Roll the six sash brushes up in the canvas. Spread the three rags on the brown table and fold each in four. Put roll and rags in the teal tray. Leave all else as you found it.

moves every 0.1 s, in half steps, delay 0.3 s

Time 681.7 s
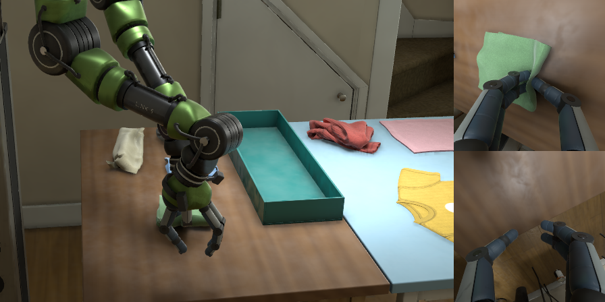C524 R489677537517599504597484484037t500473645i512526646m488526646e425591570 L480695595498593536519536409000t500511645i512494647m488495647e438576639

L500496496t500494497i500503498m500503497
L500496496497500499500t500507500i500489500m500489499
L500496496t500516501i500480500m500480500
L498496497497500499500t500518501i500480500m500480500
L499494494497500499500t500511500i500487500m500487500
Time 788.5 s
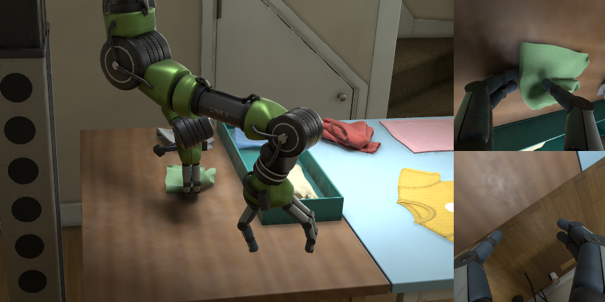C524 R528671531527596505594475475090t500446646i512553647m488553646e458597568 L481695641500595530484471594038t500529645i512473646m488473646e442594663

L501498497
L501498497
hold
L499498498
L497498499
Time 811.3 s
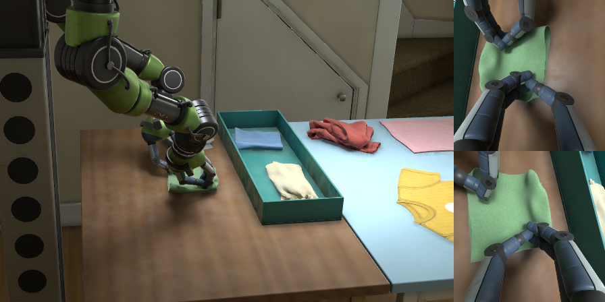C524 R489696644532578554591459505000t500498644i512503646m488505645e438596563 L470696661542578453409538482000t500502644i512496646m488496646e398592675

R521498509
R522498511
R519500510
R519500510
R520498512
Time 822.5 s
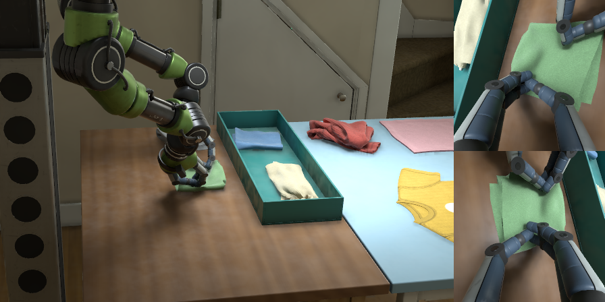C524 R483696645531577556591459505000t500498644i512503646m488505646e437596560 L490695670548578461413537467000t500502644i512497646m488497646e410596677

R500456484496502505500 L494460510500496509500i500488501
R503458480495502507500t500495500m500505500 L493460513501494513500
R504460479495502507500 L494462515502494515500
R505462476495502507500 L494462517501492518500t500501500
R504464475493502508500 L492464518501492518500
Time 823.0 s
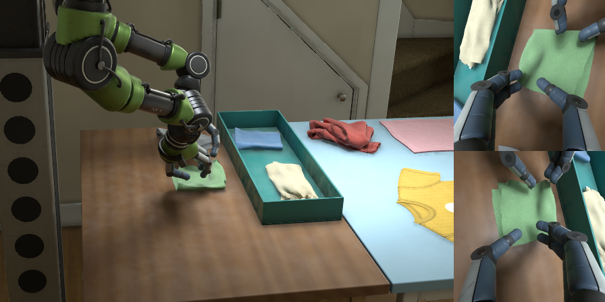C524 R483688643530579554592462505027t500477646i512522647m488521647e433595557 L489687671546580462412533465027t500523645i512478647m488478646e407595676

R503470477 L493470516500492516500
R501478481494500506500 L493478513501494513500
R500486488
L497494504
hold
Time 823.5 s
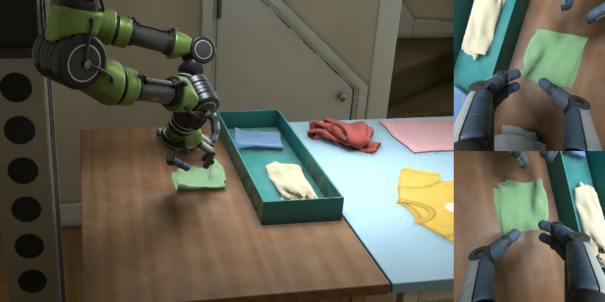C524 R484680637525582551594467505030t500476645i512523647m488523647e429594556 L488680675537586465411522460029t500524645i512478647m488477646e407595675

R500500500
hold
R501500497t500496500i500504500m500504500 L499500498500498500500
R504498482500502500500t500487500i500512500m500512500 L499498498499494503500
R509496463497504499500t500480500i500520500m500520500 L498498497499488507500
R517494436494506501500t500475500i500525500m500525500 L498496492500478512500
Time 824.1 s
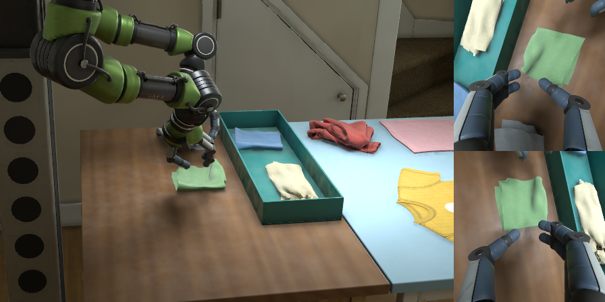C524 R484679636524583549595469506031t500475645i512524647m488524647e429594556 L487679676535587466411520459030t500524645i512478647m488477646e408595675

R524492416491508500500t500481500i500520500m500519500 L498496488499470514500
R528490404491510500500 L498494485499466514500
R531490400491512500500 L499494482499466514500
R533492399489512501500 L498496480500466516500
R534492401489512501500m500501500 L499496478500466516500
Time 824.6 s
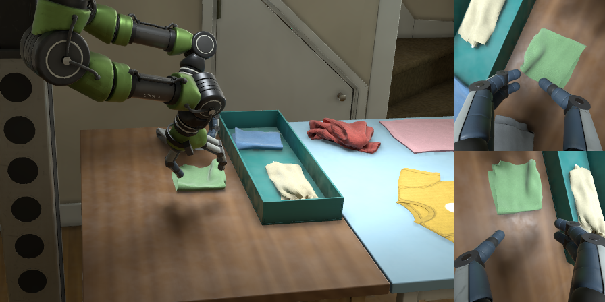C524 R489677622526585545595469503087t500447646i512552647m488551647e421592559 L487678674533590471418512444030t500524645i512478647m488477646e406595676

R536492401489512501500 L499498478502464515500
R535492400489512501500 L501498477501464513500
R538492400489512501500 L501498474501464513500
R538492400488512502500 L500498472501466513500
R540492400488512502500 L499500470501466513500
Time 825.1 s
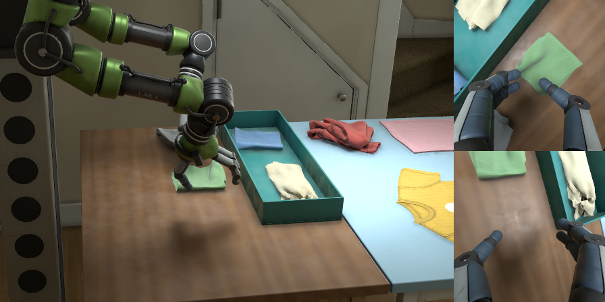C524 R496676600528588537596471496090t500446646i512553647m488552647e416592571 L487677670529594481436504424030t500524645i512478647m488477646e403594678

R541494401488512502500 L500500468501464513500
R541494401489512504500 L500502468502464512500
R542494403489512504500 L502502467503464514500
R543492402489512501500 L501504465503464514500
R543492402489512501500 L503504464502464512500
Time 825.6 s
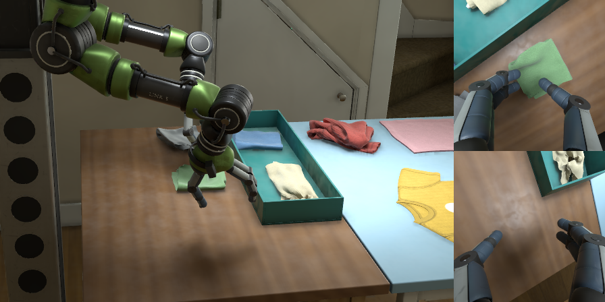C524 R505674577530591528595472490090t500446646i512553647m488552647e425594580 L487678663522597489459500409030t500524645i512478647m488477646e401594681

R543492402489512504500 L501506465502466512500
R544494404489512504500 L502508462505466513500
R545494406489512504500 L501512461505466513500
R545494406489512504500 L502516460505464513500
R548492406489512504500 L501522458505464513500
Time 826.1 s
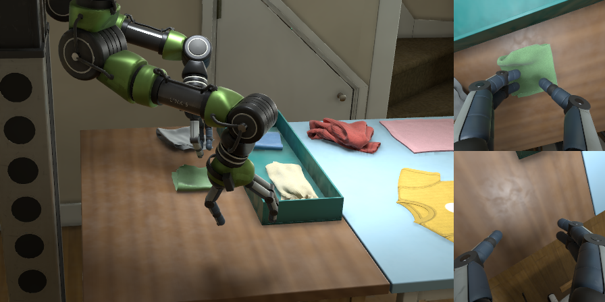C524 R515673555530594518595473483090t500446646i512553647m488552647e439597579 L488679655513599498485500401030t500524645i512478647m488477646e403594686

R548492411489512504500 L501528458506466515500
R546494426490510503500 L500534463507474512500
R536496445491508505500 L502534471506482510500
R522498469 L499524482504490507500
hold
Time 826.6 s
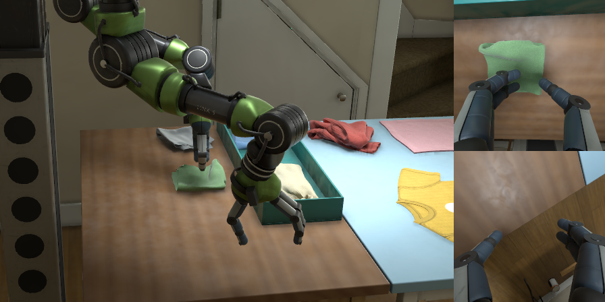C524 R526671535528596508594475477090t500446646i512553647m488552647e455597570 L488685646502600505511505401030t500524645i512478647m488477646e410596689

hold
L497498502499500498500
hold
R498498501
hold
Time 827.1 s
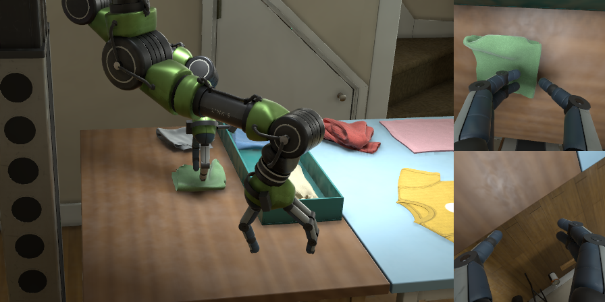C524 R529671531526596506594476476090t500446646i512553647m488552647e459597568 L488688644498600507516507401030t500524645i512478647m488477646e414596689

L501500506t500507500i500492500m500493500
L505498513
L509496525497500499500i500494500
L514494538496500500500
L518496547495500498500
L521496550495500498500
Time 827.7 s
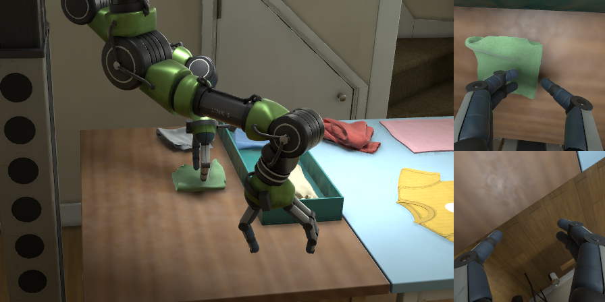C524 R529671531526596506594476476090t500446646i512553647m488552647e459597568 L489688645499600507516507401041t500530646i512471647m488472647e413596688

L521500550495500498500
L521502550
L519512547497500499500
L515524540497500499500
L511532528497500499500
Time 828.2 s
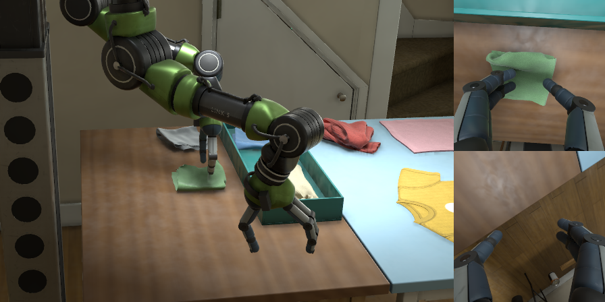C524 R529671531527596506594476476090t500446646i512553647m488552647e459597568 L493687655499600502516502401044t500531646i512470647m488470647e413596685

L505532518
L502526508
L499518503
L498514501
L498512501
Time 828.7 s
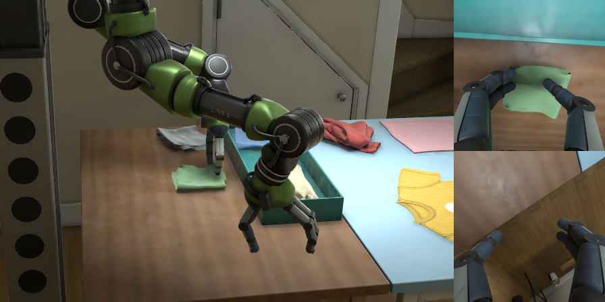C524 R529671531526596506594476476090t500446646i512553647m488552647e459597568 L497692662500600500516500401044t500531646i512470647m488470647e417597683

L497512499
L498512501
L498510501
hold
Li500499500
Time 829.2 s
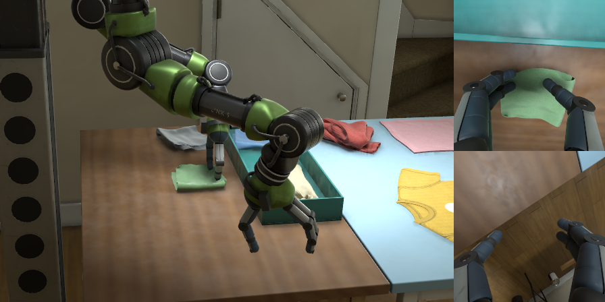C524 R529671531527596506594476476090t500446646i512553647m488552647e458597568 L497696662500600500516500401043t500531646i512470647m488470646e420597683

Lm500499501
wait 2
L496496500m500498501
L495486498
L493474495
L493464492
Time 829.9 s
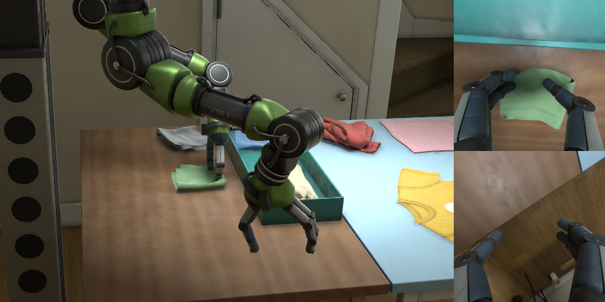C524 R529671531527596506594476476090t500446646i512553647m488552647e459597568 L497696662500600501516501401043t500531645i512470646m488471646e420597683

L493470492500500500500m500501500
hold
hold
hold
L496490489502500499500t500496500i500504500m500505499
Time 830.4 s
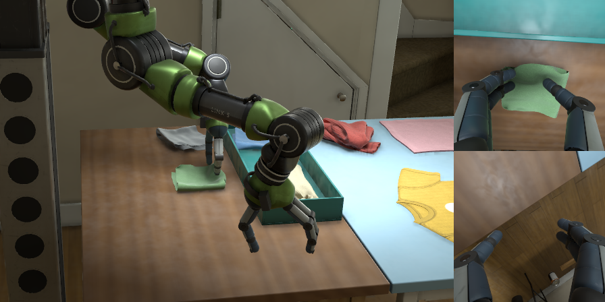C524 R529671531527596506594476476090t500446646i512553647m488552647e458597568 L496691661500600501516501401044t500531645i512470646m488470647e416597683

L489480476504500500500t500495500i500505500m500506499
L482478464504500500500t500495500i500505500
L477484460504500500500t500499500i500501500m500501500
L476492458504500500500t500496499i500503500m500503500
L478496457503500501500t500498500m500502500
L477500455503500501500t500496499i500503499
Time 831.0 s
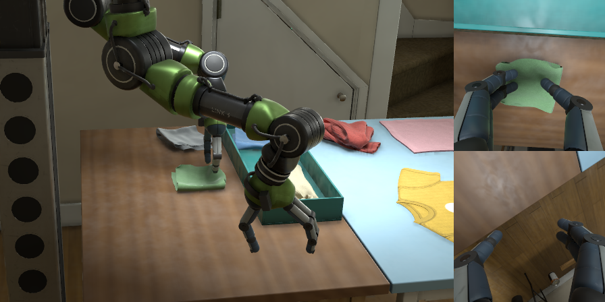C524 R529671531526596506594476476090t500446646i512553647m488552647e458597568 L494688657500600503516503401034t500526645i512475646m488475646e413596685

L478504457503500501500t500501500i500500501m500499500
L480504465503500501500t500501500i500500501m500500501
L485504474t500501501
L489502485m500501500
Li500501499
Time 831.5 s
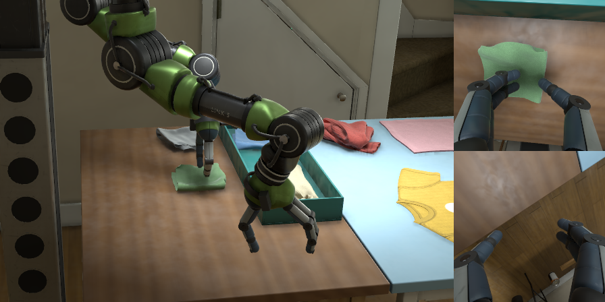C524 R529671531526596506594476476090t500446646i512553647m488552647e459597568 L489688647499600506516506401030t500524645i512477647m488476646e413596688

hold
L497500499500500500500
hold
hold
L498504501
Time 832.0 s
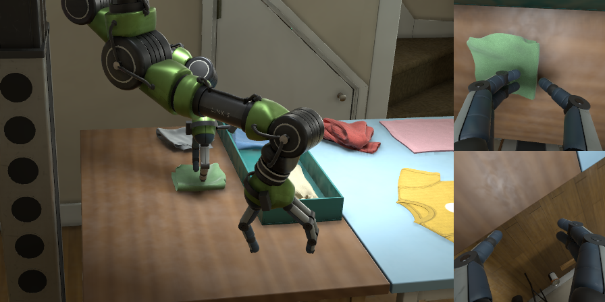C524 R529671531526596506594476476090t500446646i512553647m488552647e459597568 L488688644499600507516507401030t500524646i512478646m488477647e413596689

L498512501
L498522501500498500500
L500528500
L500532500
L498534501500498500500
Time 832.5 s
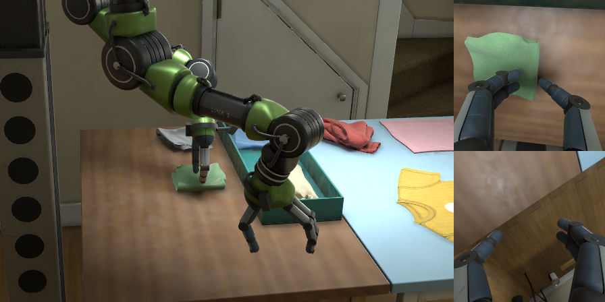C524 R529671531527596506594476476090t500446646i512553647m488552647e459597568 L488690644499600507516507402030t500524646i512478646m488477647e414596688

L498528501
L498520501
L500512500
hold
hold
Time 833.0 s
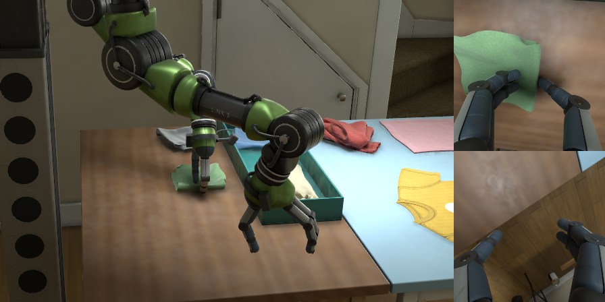C524 R529671531526596506594476476090t500446646i512553647m488552647e459597568 L488697644498600507517507402029t500524646i512478646m488477646e418597687

hold
Lt500497500i500503500m500504500
Lt500496500i500504500m500505500
hold
Lt500496500i500504500m500505500
Lt500496500i500504500m500505500
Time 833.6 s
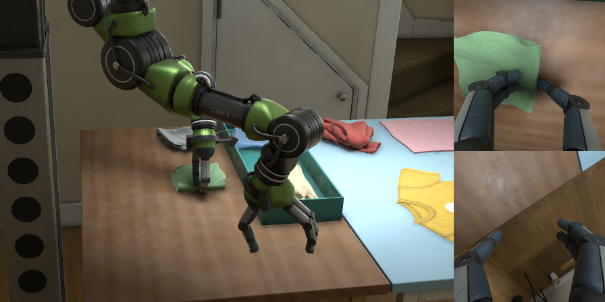C524 R529671531527596506594476476090t500446646i512553647m488552647e459597568 L489697644499600506517507402025t500521645i512479646m488479647e418597687

Li500504500m500505500
L495504503t500496500i500504500m500505500
Li500504500m500505500
Lt500496500i500504500m500505500
Lt500496500i500504500m500501500
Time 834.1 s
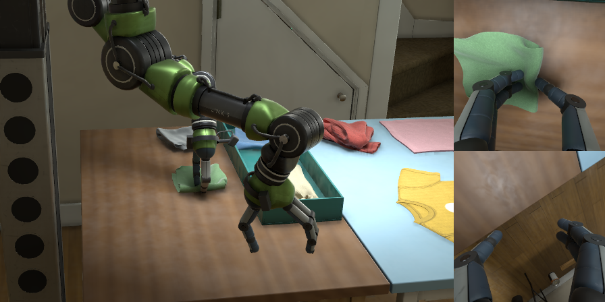C524 R529671531527596506594476476090t500446646i512553647m488552647e459597568 L489697644499600507517507402017t500517645i512483646m488483647e418597687

Lt500495500i500505500
Lt500495500i500505500
Lt500494500i500506500
Lt500498499i500502499m500502499
Lt500493497i500507498m500506498
Lt500488494i500511496m500510497
Lt500485494i500513496m500511497
Lt500489495i500511496
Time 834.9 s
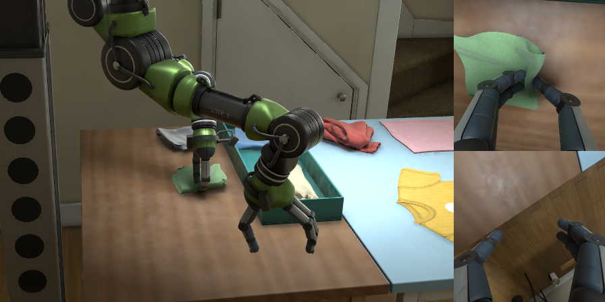C524 R529671531527596506594476476090t500446646i512553647m488552647e459597568 L489697644499600507517507402010t500513646i512486647m488485646e418597687

hold
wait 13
L495494503499500498500
L494480506498500497500
L494464510497500495500
L497448515497500495500
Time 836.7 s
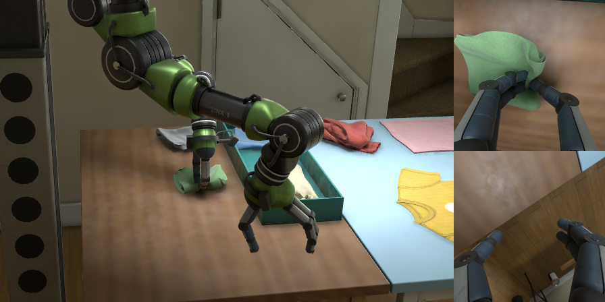C524 R529671531527596506594476476090t500446646i512553647m488552647e459597568 L489697644499600507517507402000t500507644i512490646m488490645e417597687

L496442521497500495500
L496440525497500495500
L495442528497500495500
L498444529497500495500
L499446531499500494500
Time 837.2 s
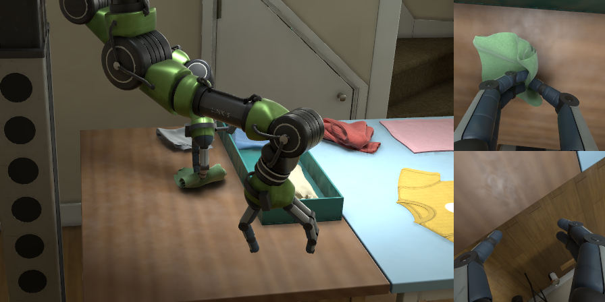C524 R529671531527596506594476476090t500446646i512553647m488552647e459597568 L488688647502600505518505402000t500507644i512491646m488490646e409595689

L499446535499502494500
L500446537499502494500
L501448538
L501450538500500496500
L502452540502500495500
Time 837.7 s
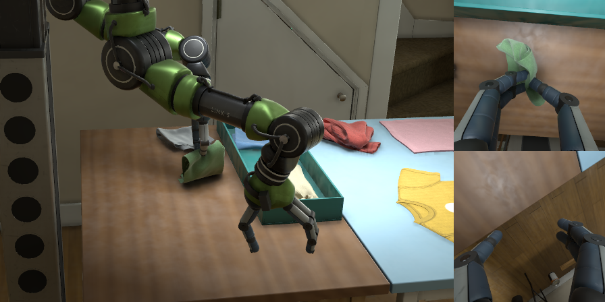C524 R529671531526596506594476476090t500446646i512553647m488552647e459597568 L488675654507600503517502401000t500507644i512491646m488490646e400593689

L503452542502500495500
L506452543500502496500
L506452543500502496500
L507456542
L506464536503500496500
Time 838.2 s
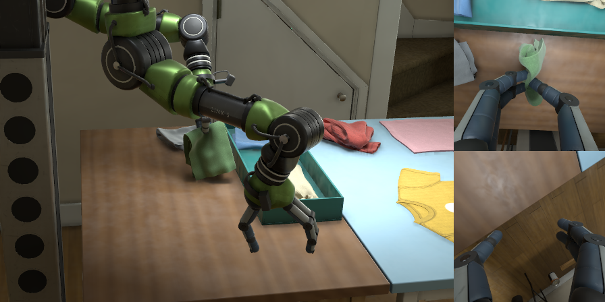C524 R529671531527596506594476476090t500446646i512553647m488552647e459597568 L489665662510599503517501401000t500507644i512491646m488490646e396592686

L504472528
L503482517
hold
L499498503
hold
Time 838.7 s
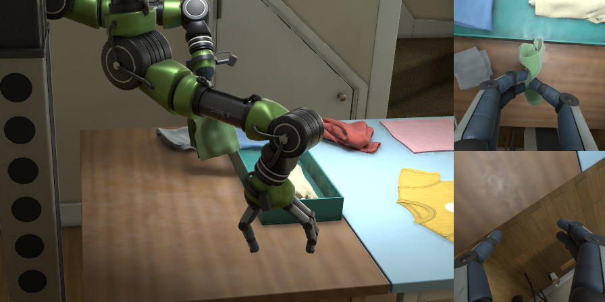C524 R529671531527596506594476476090t500446646i512553647m488552647e459597568 L491655670513599503516501401000t500507644i512491646m488490646e395591680

hold
hold
hold
hold
hold
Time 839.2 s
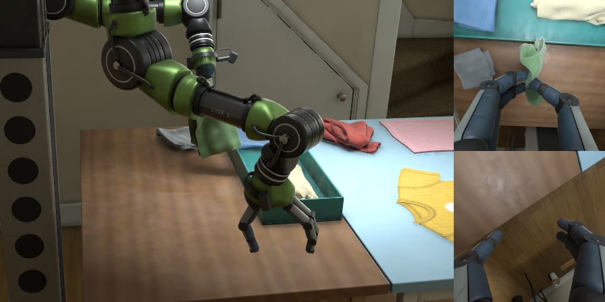C524 R529671531527596506594476476090t500446646i512553647m488552647e459597568 L491655671513599503516501401000t500507644i512491646m488490646e395592680

hold
hold
hold
hold
hold
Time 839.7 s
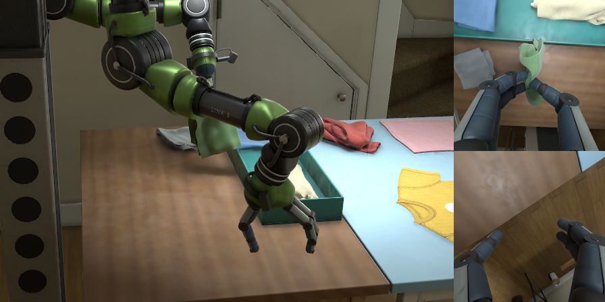C524 R529671531527596506594476476090t500446646i512553647m488552647e459597568 L491655671513599503516501401000t500507644i512491646m488490646e395592680

hold
hold
hold
hold
hold
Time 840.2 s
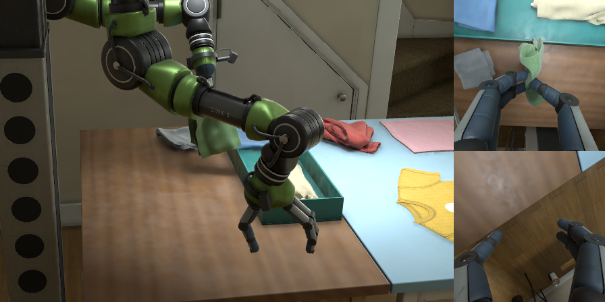C524 R529671531527596506594476476090t500446646i512553647m488552647e459597568 L491655671513599503516501401000t500507644i512491646m488490646e395592680

hold
hold
hold
hold
hold
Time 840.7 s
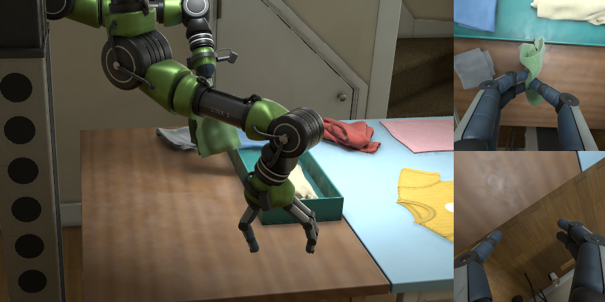C524 R529671531527596506594476476090t500446646i512553647m488552647e459597568 L491655671513599503516501401000t500507644i512491646m488490646e395592680

L506496515499500498500
L513494532
L526490554501500497500
L535488570501500497500
L541486580501500497500
L543486584501500497500
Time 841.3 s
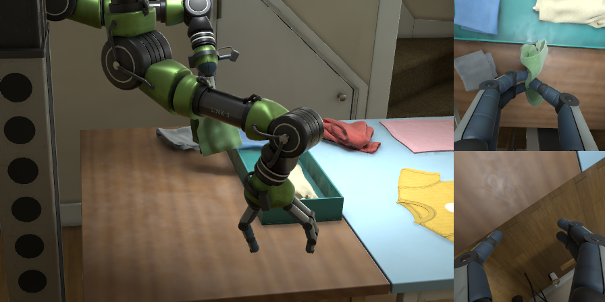C524 R529671531527596506594476476090t500446646i512553647m488552647e459597568 L493654676514599503516500401000t500507644i512491646m488490646e398592677

L544488586
L544490586502500499500
L543490584
L541490585502500499500
L541494585
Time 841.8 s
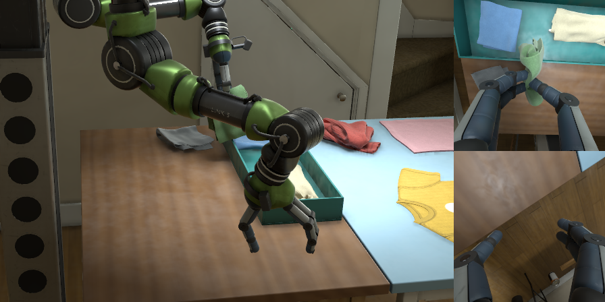C524 R529671531527596506594476476090t500446646i512553647m488552647e459597568 L502652692516599503516500401000t500507644i512491646m488490646e409595675

L541496585503500501500
L543502584504500503500
L543506584
L540514583503500505500
L536524581503500510500
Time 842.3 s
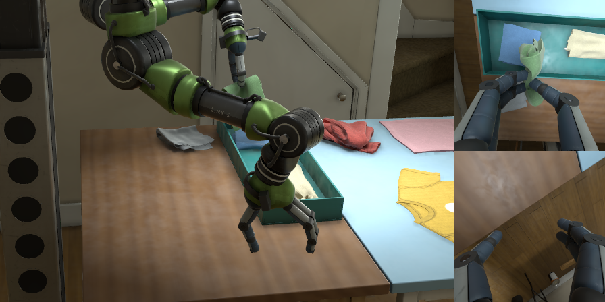C524 R529671531527596506594476476090t500446646i512553647m488552647e458597568 L513651713516599504516501401000t500507644i512491646m488490646e428597683

L529544568505498513500
L522558554505498513500
L512560534505498513500
L505552518505500509500
L500540504506500506500
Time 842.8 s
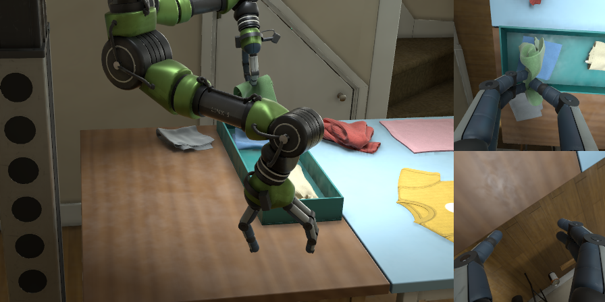C524 R529671531527596506594476476090t500446646i512553647m488552647e458597568 L521659730509599506516505401000t500507644i512491646m488490646e443596694

L499530494
L500522488505500502500
L502520483
L503518480504500500500
L502514478504500500500
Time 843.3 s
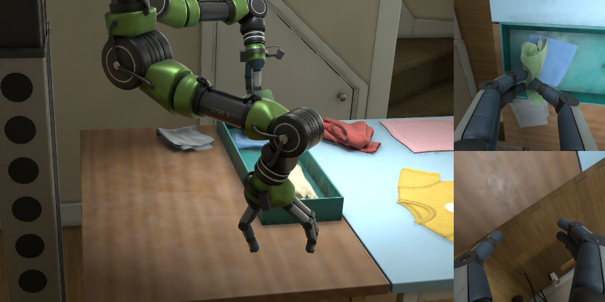C524 R529671531527596506594476476090t500446646i512553647m488552647e458597568 L522668731504599509516509402000t500507644i512491646m488490646e447595696

L502512476505500502500
L502512476
L502512476504500503500
L502510476504500503500
L503510477
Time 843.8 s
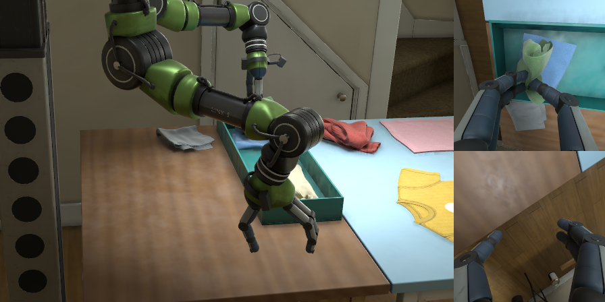C524 R529671531526596506594476476090t500446646i512553647m488552647e458597568 L523671727503599513516512402000t500507644i512491646m488490646e446595694

L502510478504500503500
L503516477505500502500
L505520472508500502500
L505524468509500504500
L505526468509500504500
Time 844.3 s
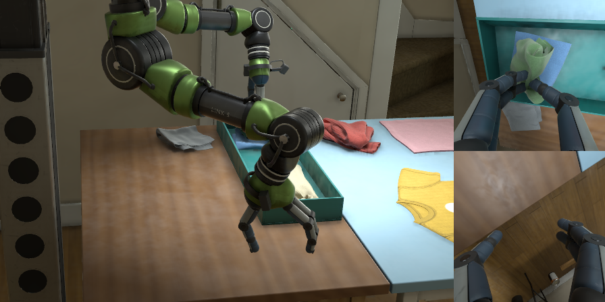C524 R529671531527596506594476476090t500446646i512553647m488552647e458597568 L524674722501599516516515402000t500507644i512491646m488490646e446595692

L506528469510500501500
L504528470510500501500
L504530470510500501500
L505530472509500504500
L505530472509500504500
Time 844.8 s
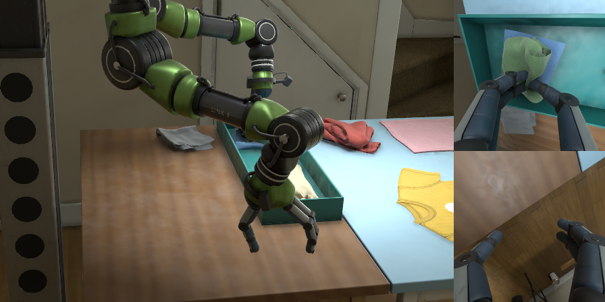C524 R529671531526596506594476476090t500446646i512553647m488552647e458597568 L525681714498597524515524404000t500507644i512491646m488490646e447595690

L505530472510500501500
L502532471510500501500
L503530473510500501500
L503524477508500502500
L504518482505500502500
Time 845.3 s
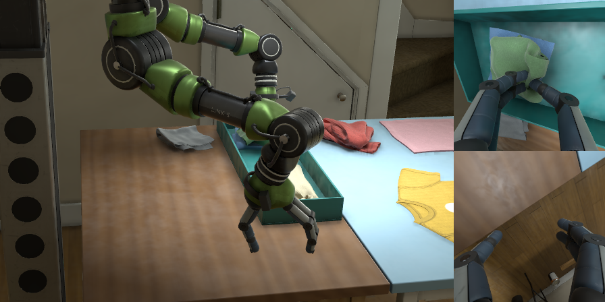C524 R529671531526596506594476476090t500446646i512553647m488552647e458597568 L527688708495595531515532406000t500507644i512491646m488490646e450595688

L499510489
L497504495502500499500
hold
hold
hold
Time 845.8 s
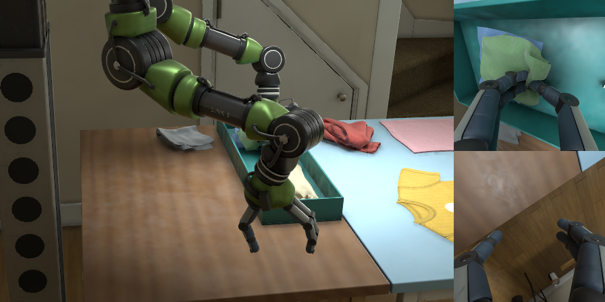C524 R529671531526596506594476476090t500446646i512553647m488552647e458597568 L527692705494593535514536408000t500507644i512491646m488490646e452594687

hold
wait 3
L496488505497500499500
L495476512495500498500
L493460520489500497500
L492450527488500495500
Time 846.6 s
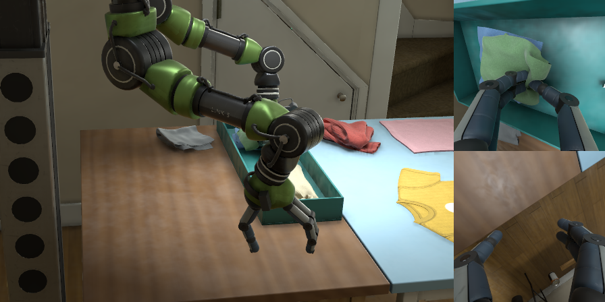C524 R529671531526596506594476476090t500446646i512553647m488552647e458597568 L527691705495593535514536408000t500507644i512491646m488490646e451594687

L491446533485500494500
L490446535486500496500
L491446537486500496500
L490448540486500496500
L489450541488500495500
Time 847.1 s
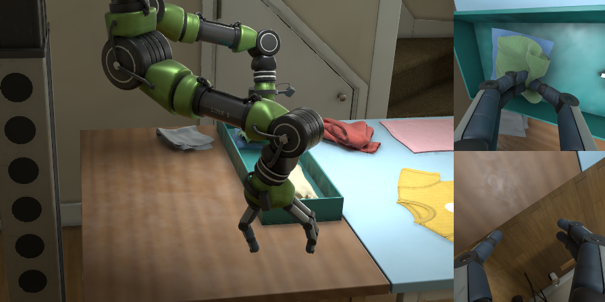C524 R529671531527596506594476476090t500446646i512553647m488552647e458597568 L526681710498596526515526405000t500507644i512491646m488490646e446596688

L490452543488500495500
L489454545489500497500
L490456547489500497500
L489458550489500497500
L488462553489500497500
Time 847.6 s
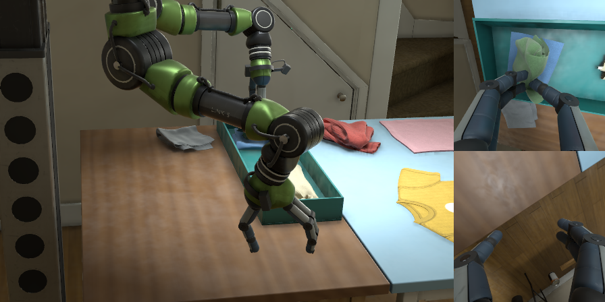C524 R529671531527596506594476476090t500446646i512553647m488552647e458597568 L524670719501599516516516403000t500507644i512491646m488490646e444596690

L488466555492500498500
L488472555495500498500
L488482548497500499500
L489490538497500499500
L493496525
